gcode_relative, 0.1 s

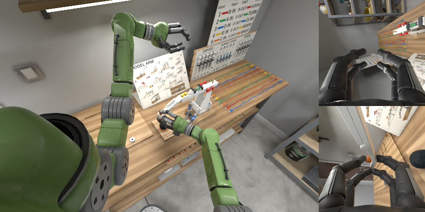R 498 249 171, 10 99 -13, 22 -15 -96, 19, tips 18 -19 145, 18 16 144, -18 7 142, -18 -7 142. L 698 248 485, 67 -66 -34, -15 33 -93, 26, tips 18 21 147, 18 -21 147, -18 -20 146, -18 21 147. Base. Head 29 49. Camera 103 40 766, 58 32 -75, 48 -88 0

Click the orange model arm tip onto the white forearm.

T1 G91 G1 X0.0 Y0.0 Z0.0 A0.0 B0.0 C0.0 S21.5
T1 M100 (thumb) 0.0 -1.1 0.1
T1 M100 (index) 0.0 1.3 0.4
T1 M100 (middle) 0.0 1.5 -0.1
T1 M100 (ring) 0.0 -1.5 -0.1
T2 G91 G1 X0.0 Y0.0 Z0.0 A0.0 B0.0 C0.0 S25.5
